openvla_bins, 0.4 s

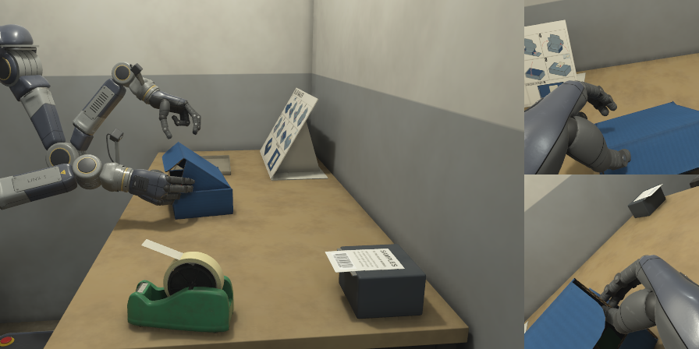R -188 24 1145, 73 11 67, 65 20 -74, 1, tips 15 36 124, 23 52 126, 6 52 125, -10 43 56, -22 42 51. L -228 -122 1288, 27 94 -19, -94 22 -25, 58, tips 15 -10 125, 24 -84 125, 7 -84 125, -10 -40 66, -21 -40 59. Base. Camera 422, -1 -96 -27

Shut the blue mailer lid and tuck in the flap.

128 128 128 128 128 128 0 128 128 128 128 128 128 128 128 128 128 128 128 128 128 128 135 143 84 166 168 121 155 128 128 128 128 128 128 128 128 128 128 128 128 128 128 128 128 128 128
